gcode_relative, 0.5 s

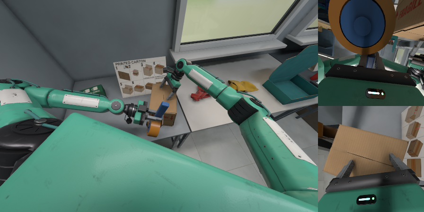R 584 162 1014, -36 40 -84, 74 67 0, 110. L 358 115 1086, 26 -92 -30, 96 28 -3, 22. Base. Camera 120 27 1565, 52 20 -83, 36 -93 0

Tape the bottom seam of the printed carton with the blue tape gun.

T1 G91 G1 X0.0 Y0.0 Z0.0 A0.0 B0.0 C0.0 S109.1
T2 G91 G1 X13.8 Y-18.0 Z31.3 A-10.9 B-6.2 C1.1 S0.4
